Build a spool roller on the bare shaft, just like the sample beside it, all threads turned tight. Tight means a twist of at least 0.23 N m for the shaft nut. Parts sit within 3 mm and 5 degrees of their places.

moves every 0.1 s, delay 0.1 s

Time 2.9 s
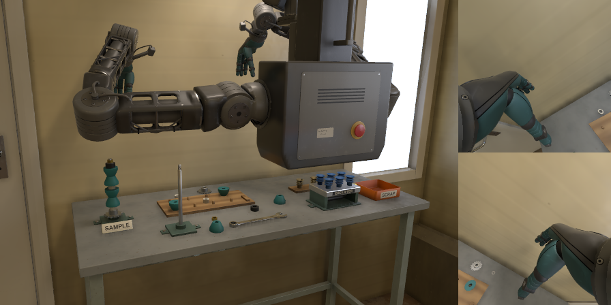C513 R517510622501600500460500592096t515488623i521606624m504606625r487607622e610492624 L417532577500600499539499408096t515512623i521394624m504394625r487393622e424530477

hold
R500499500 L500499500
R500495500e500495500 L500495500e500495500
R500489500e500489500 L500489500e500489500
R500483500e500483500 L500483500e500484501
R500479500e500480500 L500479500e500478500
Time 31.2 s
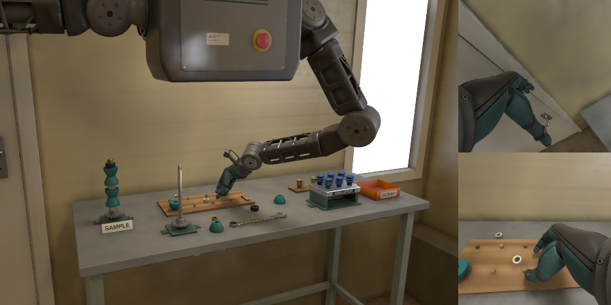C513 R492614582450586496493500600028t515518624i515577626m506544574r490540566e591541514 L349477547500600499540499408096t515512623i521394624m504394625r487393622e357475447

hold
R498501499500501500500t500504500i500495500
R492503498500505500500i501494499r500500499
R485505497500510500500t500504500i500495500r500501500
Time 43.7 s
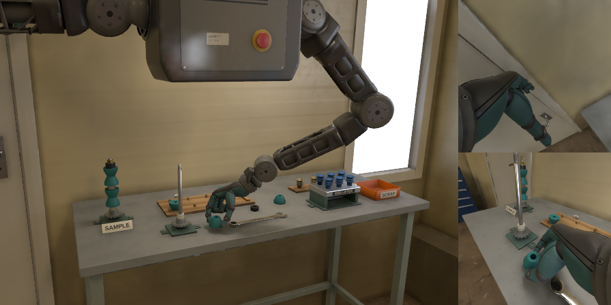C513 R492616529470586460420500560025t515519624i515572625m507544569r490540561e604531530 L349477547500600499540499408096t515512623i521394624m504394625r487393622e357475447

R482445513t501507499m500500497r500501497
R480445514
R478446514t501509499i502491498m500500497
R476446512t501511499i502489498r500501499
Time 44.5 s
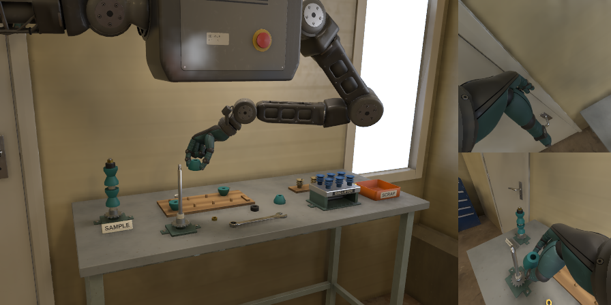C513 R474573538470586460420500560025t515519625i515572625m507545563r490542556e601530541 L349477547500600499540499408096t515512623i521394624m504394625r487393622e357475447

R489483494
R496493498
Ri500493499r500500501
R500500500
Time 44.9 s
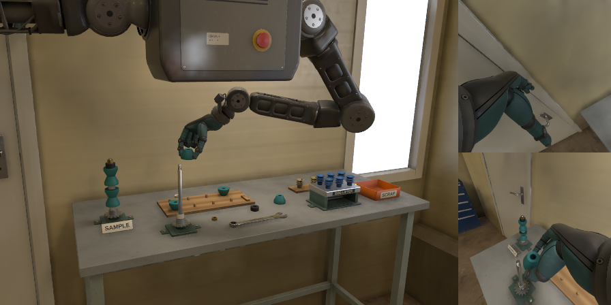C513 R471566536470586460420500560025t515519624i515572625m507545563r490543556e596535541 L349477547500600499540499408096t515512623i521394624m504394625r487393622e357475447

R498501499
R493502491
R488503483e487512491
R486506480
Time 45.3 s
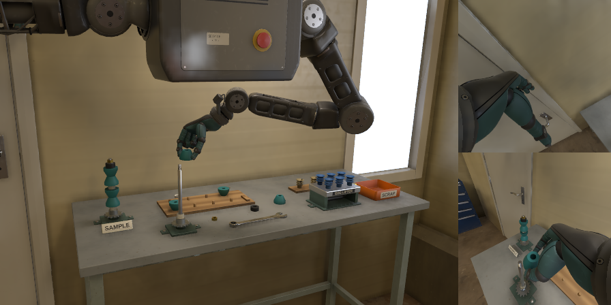C513 R469567534470586460420500559025t515519624i515572625m507545563r490543557e595536540 L349477547500600499540499408096t515512623i521394624m504394625r487393622e357475447

R489508484
R494511491
R498512496
R500514500
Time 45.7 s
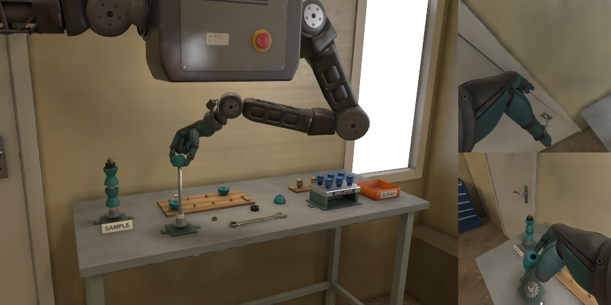C513 R465570529470586460420500560025t515519624i515572625m507545563r490543557e590540536 L349477547500600499540499408096t515512623i521394624m504394625r487393622e357475447

R500516500
R500521500
R500526500
R501535500
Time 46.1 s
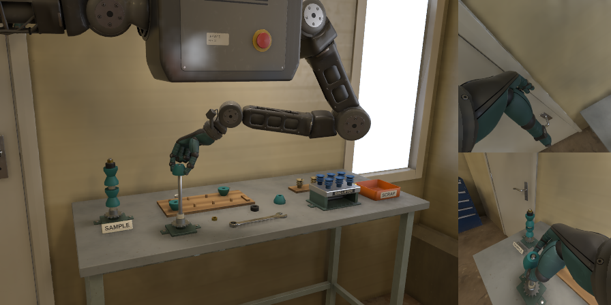C513 R465578529470586460420500559025t515519624i515572625m507545563r490543557e591540535 L349477547500600499540499408096t515512623i521394624m504394625r487393622e357475447

R501542500
R500545500
R500544500t501509498i501491498r500500499
R500541500t501507499i501493499
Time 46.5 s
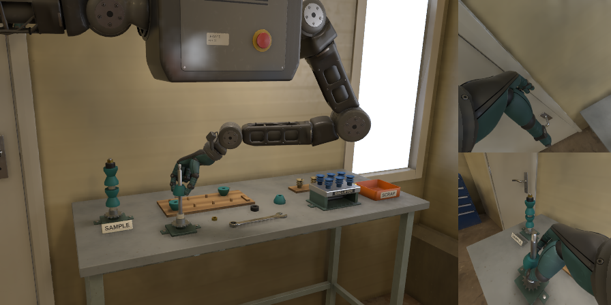C513 R465595529470586460420500559025t515519624i515572625m507545563r490543557e590541533 L349477547500600499540499408096t515512623i521394624m504394625r487393622e357475447

R501536500
R501526500
R500516500
R500507500
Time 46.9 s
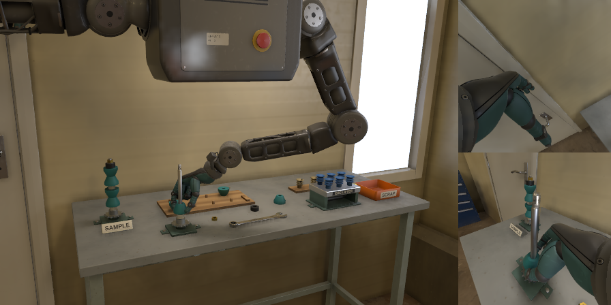C513 R465608529470586460420500560025t516519624i515573626m507545563r490543556e588543531 L349477547500600499540499408096t515512623i521394624m504394625r487393622e357475447

hold
Rt500507499i501492498
Rt500509499i501490498
Rt500508499i501492499
Rt500503500i500497500
R501501501t500499500i500501500
Rt500497500i500503500
Rt500495500i500505500
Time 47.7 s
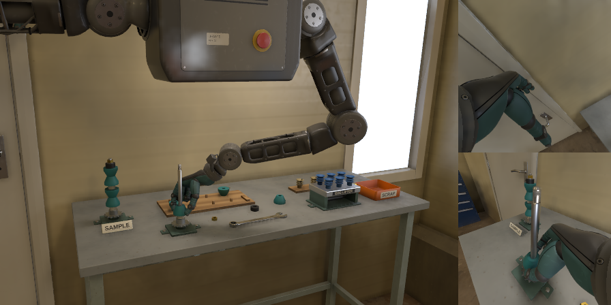C513 R465608529470586460420500560026t516518624i515573626m507545563r490543556e587543531 L349477547500600499540499408096t515512623i521394624m504394625r487393622e357475447

Rt499488500i500514500m500499505r500498504
Rt499492500i500511500m500498507r500497506
Ri500506500m500498508r500497507
Rm500500506r500499506
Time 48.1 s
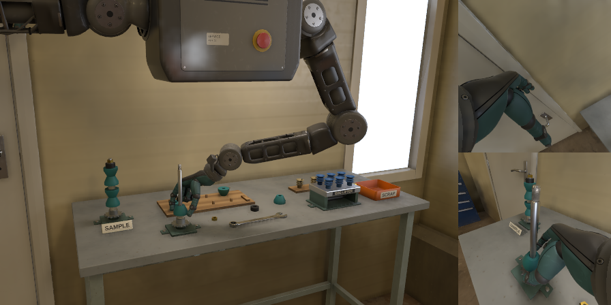C513 R465609529470586460420500560041t515509624i515585626m507544567r490541559e587543531 L349477547500600499540499408096t515512623i521394624m504394625r487393622e357475447

hold
Rm500501502r500501503
hold
R501499502m500500501
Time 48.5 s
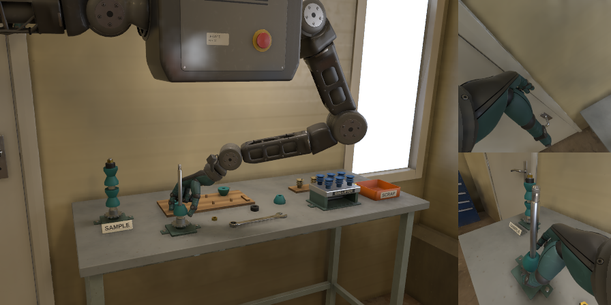C513 R465609529470586460420500560042t515508624i515585626m507544573r490540566e587543531 L349477547500600499540499408096t515512623i521394624m504394625r487393622e357475447

R505495511500501499500
R510491524500503499500
R510489539500504500500e510490522
R508491548500505500500e507489528
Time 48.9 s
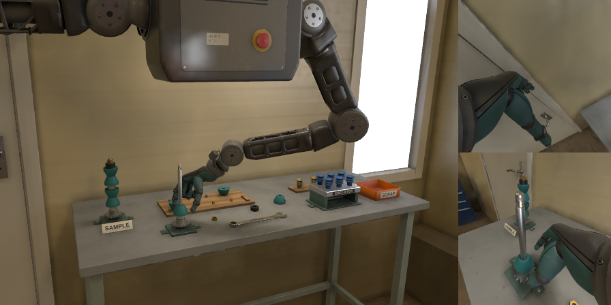C513 R468606535470587460421500562042t515508624i515585626m507544574r490541566e589541533 L349477547500600499540499408096t515512623i521394624m504394625r487393622e357475447

R501494555500506500500e500492529
R496499555500506500500e493496526
R491506554500506500500e487500524
R489511550500506500500e483502521
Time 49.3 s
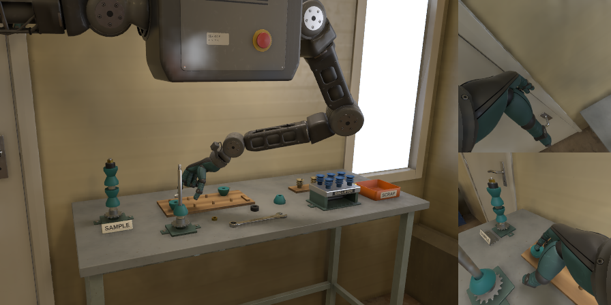C513 R467605560466587463427501568042t515508624i515585626m507544574r490541566e588538547 L349477547500600499540499408096t515512623i521394624m504394625r487393622e357475447

R490517539500505500500
R494520524501504500500
R497514510
R499506503
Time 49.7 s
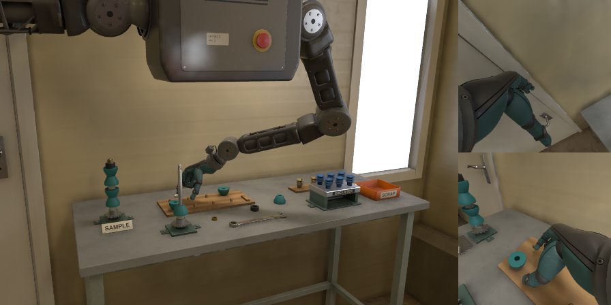C513 R464612571464587465431500572042t515508624i515585626m507544574r490541566e583540551 L349477547500600499540499408096t515512623i521394624m504394625r487393622e357475447

hold
hold
R494501495500495500500t500503500i500497500
R487503490500491500500t500505500i500496500r500500499
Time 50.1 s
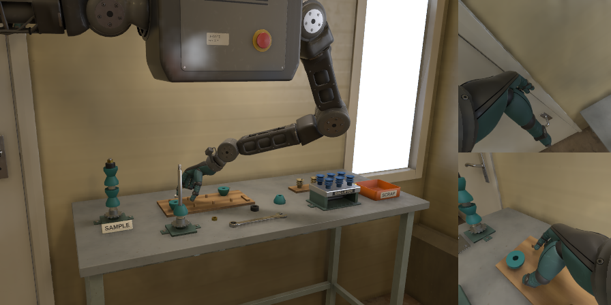C513 R463613570465587465429500571041t515508624i515585626m507544574r490541566e581540552 L349477547500600499540499408096t515512623i521394624m504394625r487393622e357475447

R482505488500488500500t500503500i500498500r500499500
R483507486499489500500t500506500i500495500m500500499r500500499
R488508489499493500500t500499500i500500499m499500500r500500501
R492508492500497500500t500499500i500501500
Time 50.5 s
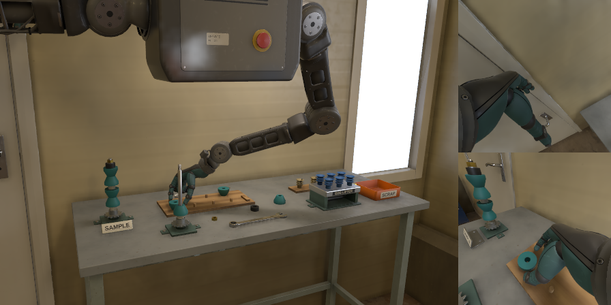C513 R457615566470587460421500561034t515513624i515580626m507544574r490540566e576539558 L349477547500600499540499408096t515512623i521394624m504394625r487393622e357475447

R497506494m500500501
hold
hold
hold
Rt500505500i500496500
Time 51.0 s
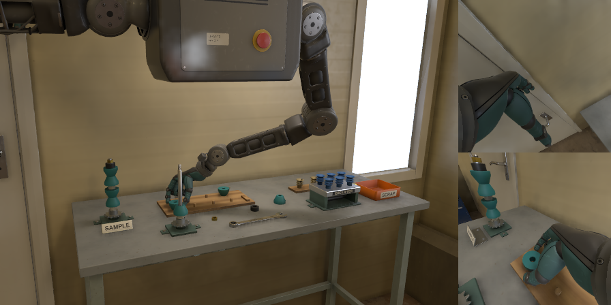C513 R456616564470587460420500560037t515511624i515583626m506544574r490540567e573540558 L349477547500600499540499408096t515512623i521394624m504394625r487393622e357475447

hold
Rt500505500i500496500
Rt500504500i500495500
Rt500504500i500495500
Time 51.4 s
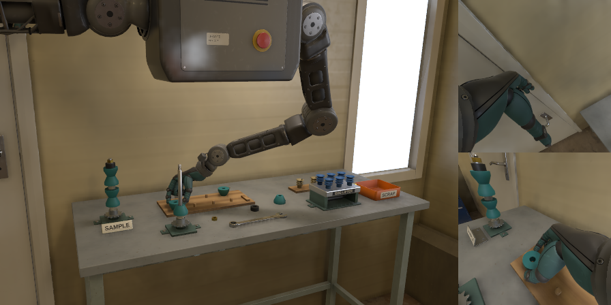C513 R456616564470587460420500560030t515516624i515579626m506544574r490540567e573540558 L349477547500600499540499408096t515512623i521394624m504394625r487393622e357475447

Ri500494500
Rt500504500i500494500
Ri500496499r500500499
Rt501510498i501490498m500500497r500500497
Rt501517496i502484496
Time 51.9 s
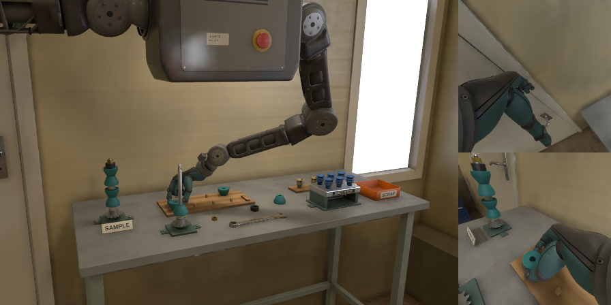C513 R456616564470587460420500560026t515518625i515574626m506544574r490540566e573540558 L349477547500600499540499408096t515512623i521394624m504394625r487393622e357475447

R500499500t501518496i502484496m500500497r500500497
R500492500t500515497i501485497m500500497r500500497
R500485500500501501500t500509499i501490499m500500497r500500497
R503477496500505501500t500507499i501492499m500500497r500500497
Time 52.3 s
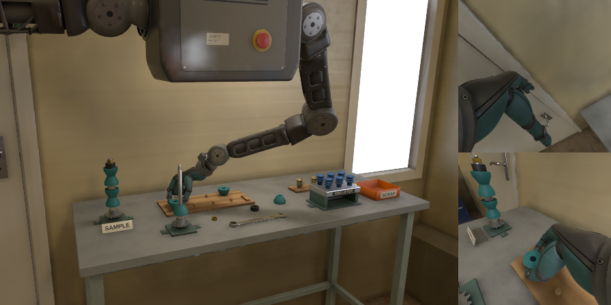C513 R456615564470587460420500560024t515520624i515573625m506544571r490540563e574540558 L349477547500600499540499408096t515512623i521394624m504394625r487393622e357475447

R507472491500511500500m500500497r500500497
R512467483500516500500m500500497
R516465479500519500500t501509499i501491498m500500497r500501498
R518465476500520500500t501511498i501489498m500500497r500501498e523504443
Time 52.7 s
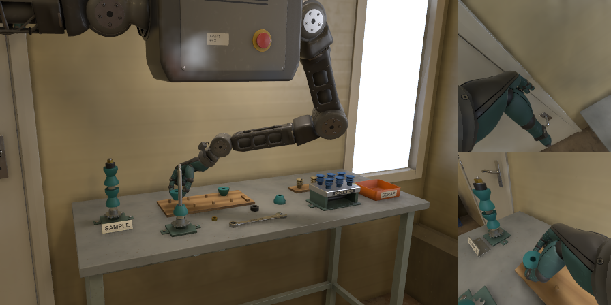C513 R459604561465586464428500570025t515519624i515573626m506544567r490540559e581542547 L349477547501600499540499408096t515512623i521394624m504394625r487393622e357475447

R519466474500521500500t501513498i501487498e519500441
R519466473500521500500t501515497i501486497m500501498r500501498e515497438
R519467471500520500500t501517497i501484497
R519468471500520500500t501518496i502483496m500501499r500501499
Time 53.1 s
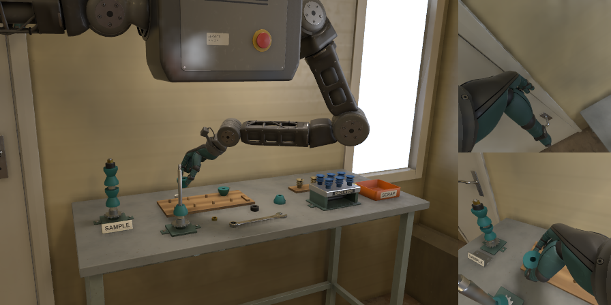C513 R466590551456586475451500587025t515519624i515573626m506544564r490542557e589542523 L349477547501600500540499408096t515512623i521394624m504394625r487393622e357475447

R518468470500520500500
R517468469500520500500r500501500
R515468468500520500500e498475436
R512468467500520500500e494472440
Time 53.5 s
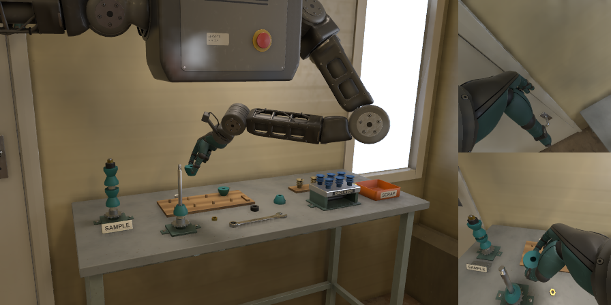C513 R474577540451586488478500597024t515520624i515573626m506545563r490543556e591536496 L349477547501600499540499408096t515512623i521394624m504394625r487393622e357475447

R508469468501520500500e490471445
R498476475501517500500e482480457
R490485484500513500500e479494476
R490493493500507500500t501515497i502485496e484503492
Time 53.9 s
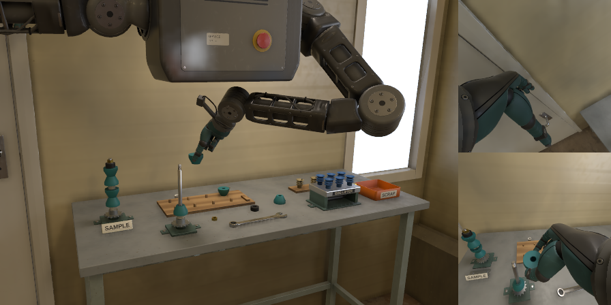C513 R477565529450586502505500600024t515520624i515573626m506545563r490543556e587526474 L349477547501600499540499408096t515512623i521394624m504394625r487393622e357475447

Rt501509499i501490498
R500501499t500508499i500492499
hold
Ri501492499
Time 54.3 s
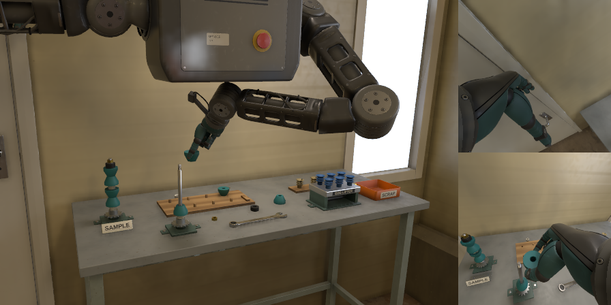C513 R475563527450586505511500599025t515519624i515573625m506545563r490543556e583526472 L349477547501600499540499408096t515512623i521394624m504394625r487393622e357475447

R500500500
R494501501e494506503
R483502503e484517509
R477504504e479524516
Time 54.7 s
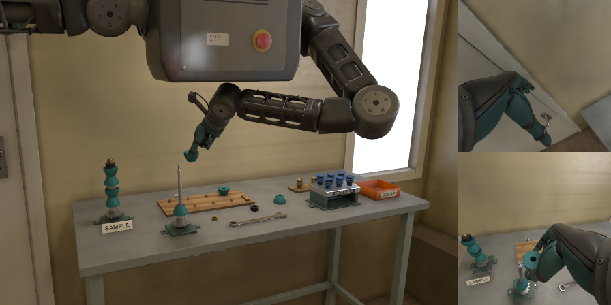C513 R474564527450586505511500599025t515519624i515573626m506545563r490543556e583527472 L349477547500600499540499408096t515512623i521394624m504394625r487393622e357475447

R478507504e481524520
R486510503e488518518
R493512502e495509512
R499514500e500503506
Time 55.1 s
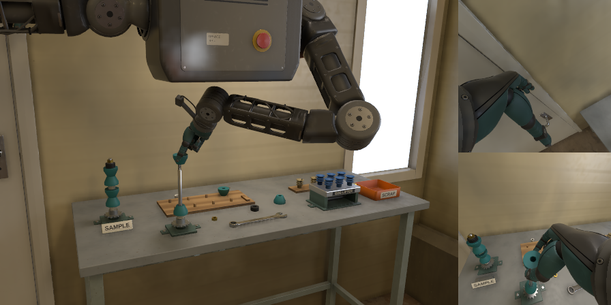C513 R466566529450586505511500599025t515519624i515573626m506545563r490543556e576536479 L349477547500600499540499408096t515512623i521394624m504394625r487393622e357475447

R501516500e502501504
R501520500e502502505
R500525500e502503506
R500534500e501504508
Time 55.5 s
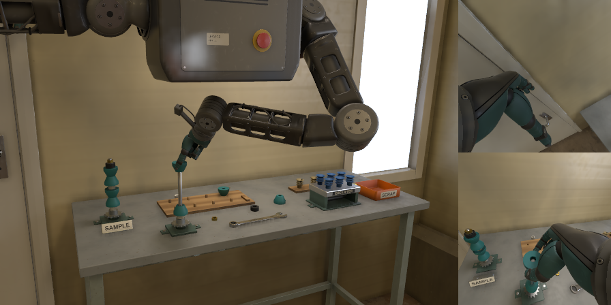C513 R465573529450586505511500599025t515519624i515573626m506545563r490543556e576537482 L349477547500600499540499408096t515512623i521394624m504394625r487393622e357475447

R500541500e500505509
R500543501e499505509
R501541500e497505508
R501533500t502510498i501490498e497505507
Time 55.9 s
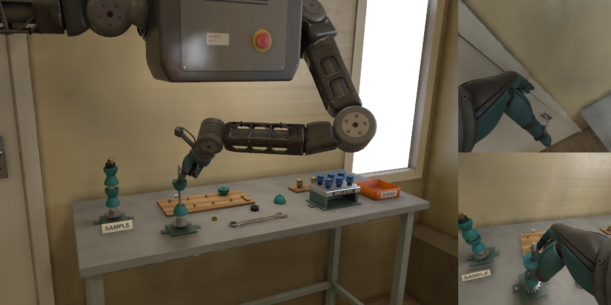C513 R465588529450586505511500599025t515519624i515573626m506545563r490543556e577539485 L349477547500600499540499408096t515512623i521394624m504394625r487393622e357475447

R500522500t502509499i501492499e497504505
R500512501
Rt500508499
Rm500500501
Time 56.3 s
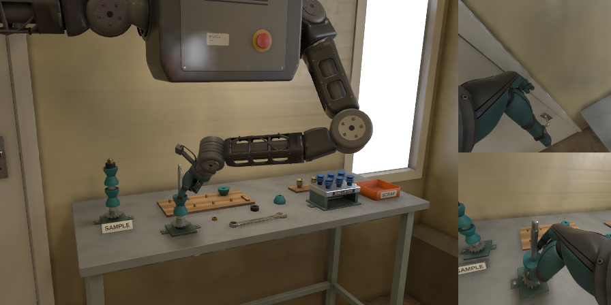C513 R465598529450586505511500599025t516519624i515573626m506545563r490543556e576541487 L349477547500600499540499408096t515512623i521394624m504394625r487393622e357475447

Rt500511498i500491498
Rt500513498i501489498m500500499
Rt500506499i500494499m500500499
Rt500499500i501500500
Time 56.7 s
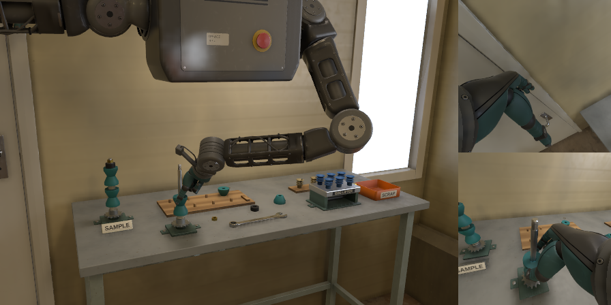C513 R465599529450586505511500599025t516519624i515573625m506545563r490543556e576541487 L349477547500600499540499408096t515512623i521394624m504394625r487393622e357475447

Rt500498500i500503500
Rt500496500i500505500
Rt500491500i500511500m500499503r500499502
Rt499492500i500509500m500499506r500498506
Rt499496500i500505500r500497507
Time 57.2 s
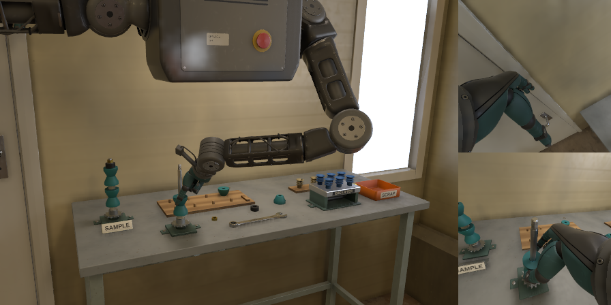C513 R465599529450586505511500599036t516512625i515581626m506544564r490543557e576541487 L349477547500600499540499408096t515512623i521394624m504394625r487393622e357475447

Rm500500506r500498506
Rm500500506r500499504
R501500499r500500503
R505495500500502500500
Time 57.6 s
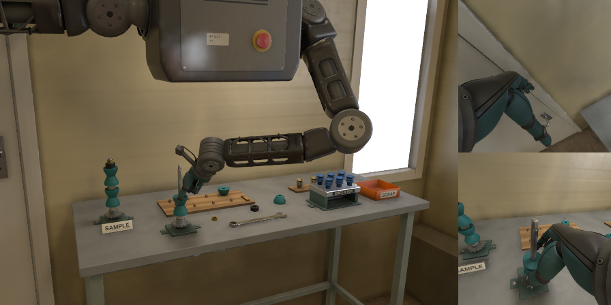C513 R465599529450586505511500599039t515510624i515584626m506544572r490540564e576541487 L349477547500600499540499408096t515512623i521394624m504394625r487393622e357475447

R513486502500505500500m500500501
R523479509500508500500
R531477519500510500500
R533481531500511499500
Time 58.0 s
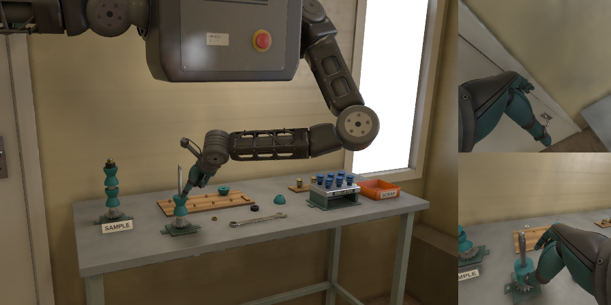C513 R472593531450586509519501598039t515510624i515583626m506544574r490540566e579538485 L349477547500600499540499408096t515512623i521394624m504394625r487393622e357475447

R529488541501512500500e511497506
R521496547501512500500e500505510
R512502551500512500500e488512511
R502508551500513499500e476517511
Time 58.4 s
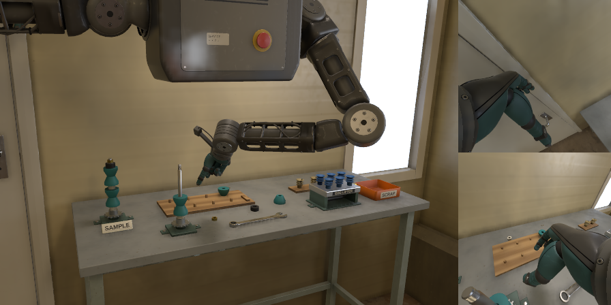C513 R483589548453586517535500594039t515510624i515583626m506544574r490540566e584536487 L349477547501600499540499408096t515512623i521394624m504394625r487393622e357475447

R492513550500513500500e470523523
R484517548500512500500e469527540
R479520546500512500500e469527553
R474522542500512500500e466522557
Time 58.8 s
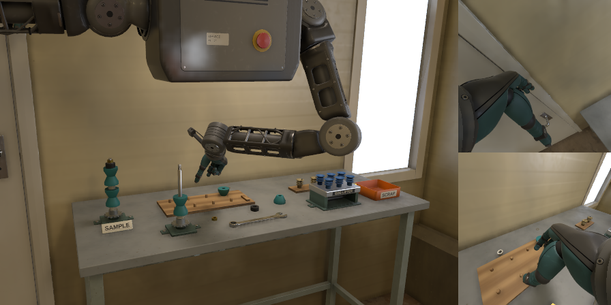C513 R479595568456587525550501586039t515510624i515583626m506544574r490540566e573545496 L349477547500600499540499408096t515512623i521394624m504394625r487393622e357475447

R471524538500512500500e462517557
R470528534500512499500e457511547
R469532529500512499500e450506531
R473533521500511500500
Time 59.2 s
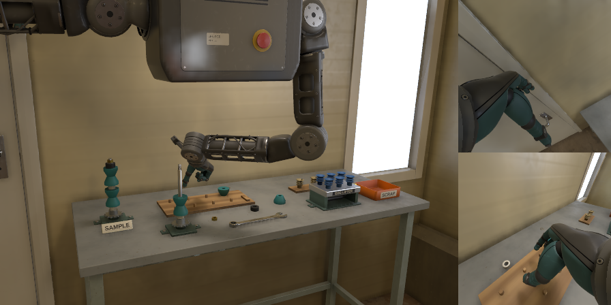C513 R468605584462587532564500576039t515510624i515583626m506544574r490540566e558553518 L349477547500600499540499408096t515512623i521394624m504394625r487393622e357475447

R482531512500509500500
R492523505500506500500
R498511501
R500503500
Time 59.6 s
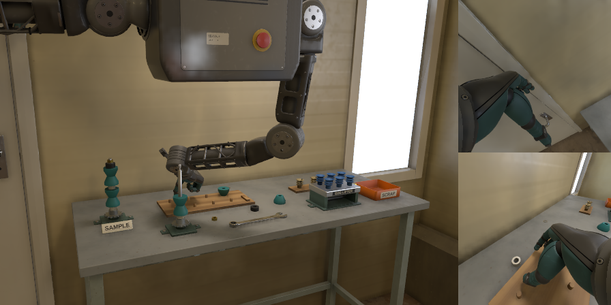C513 R461616589466587537573500569039t515510624i515583626m506544574r490540566e542553523 L349477547500600499540499408096t515512623i521394624m504394625r487393622e357475447

hold
R500500500
R497502503500502500500t500511500i500489500e494500506
R491505508500507500500e482498515
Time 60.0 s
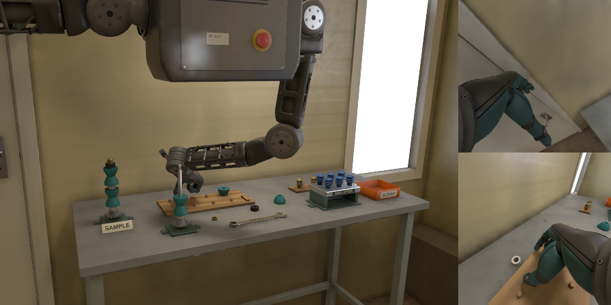C513 R461617589466587537573500568036t515512625i515582626m506544574r490540566e541553523 L349477547501600499540499408096t515512623i521394624m504394625r487393622e357475448

R485507513500511500500t500511500i500490500e471495522
R483509515500512500500t500504499i500496499e465492524
R486510513500509500500t500502500i500498500e469491521
R491510510499505500500t500502499i500494499e479492517
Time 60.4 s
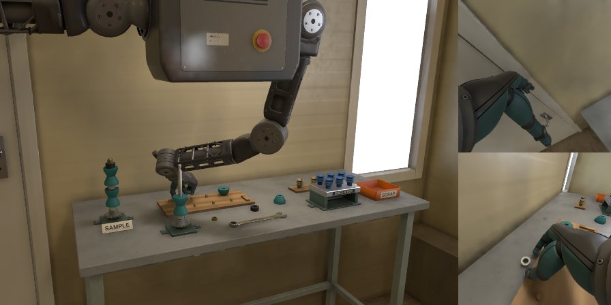C513 R456620594471586541582500557021t515522624i515572625m506544574r490540566e532551530 L349477547500600499540499408096t515512623i521394624m504394625r487393622e357475447

R495507507t501508499i501488498m500500497r500500497e489495511
Rt501515497i502483496
Rt500498501i500505501m500500501r500500501
R500500499i499510502
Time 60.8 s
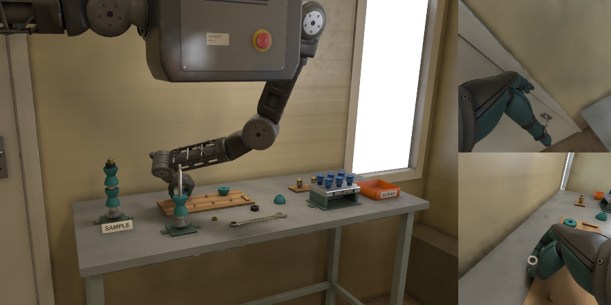C513 R454622597472587541583500555010t516528623i516561624m507544571r490540563e526549535 L349477547500600499540499408096t515512623i521394624m504394625r487393622e357475447

Rt499493501i498512501
Ri499504500
Rt500506500i500495500
Ri500496500
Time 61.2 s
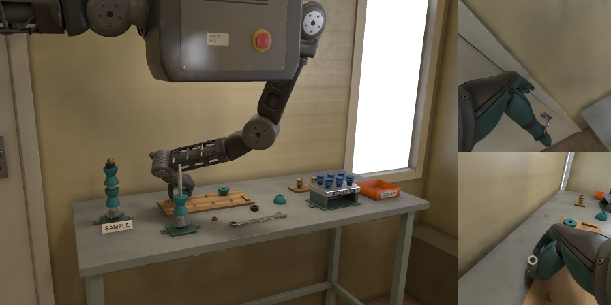C513 R454622596472587541583500555021t515522624i515573625m507544574r490540566e526549535 L349477547500600499540499408096t515512623i521394624m504394625r487393622e357475447

Rt500506500i500495500
Rt500505500i500495500
Rt499504500
Rt499504500i500495500
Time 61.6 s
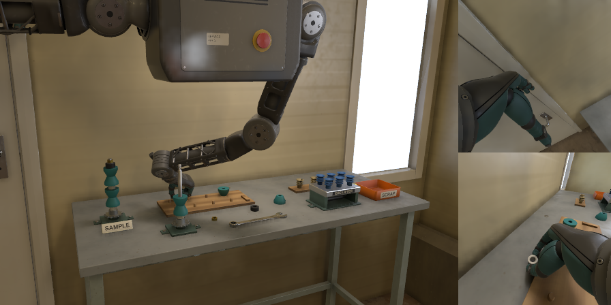C513 R454622596472587541583500555011t516529625i515566626m507544574r490540566e526549535 L349477547500600499540499408096t515512623i521394624m504394625r487393622e357475447

hold
Rt500506498i501493498m500500499r500500499
Rt501513496i502488496m500500497r500500497
Rt501515495i502486495
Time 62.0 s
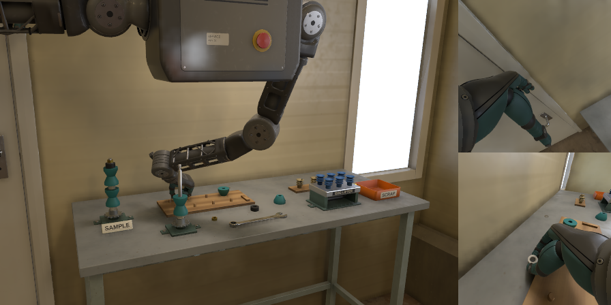C513 R454622596472587541583500555008t516531625i515564625m507544574r490540566e526549535 L349477547500600499540499408096t515512623i521394624m504394625r487393622e357475447

R500495500501499500500t500509497i501492497m500500497r500500497
R501485500501498500500t500507498i501494498m500500497r500500497e512502507
R503473494500494500500m500500497e526505508
R507461487500489500500m500500497r500500497e539507504
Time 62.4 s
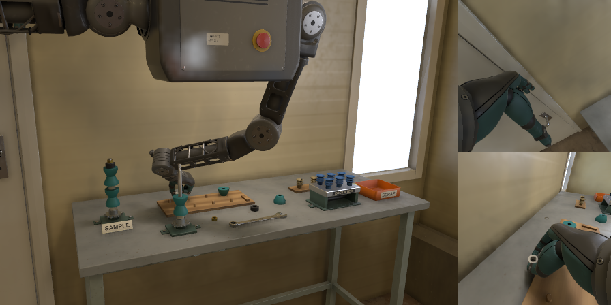C513 R454618596472587541582500557008t515531624i515564625m507544570r490540562e528549536 L349477547500600499540499408096t515512623i521394624m504394625r487393622e357475447

R511456474500486500500t501508498i501492498m500500497r500500497e546508496
R514457465500485500500t501509498i501491498m500500497e547505493
R515461460500484500500t502511497i502489497m500500497r500501498
R516465457500484500500t502513496i502487496m500500497r500501498
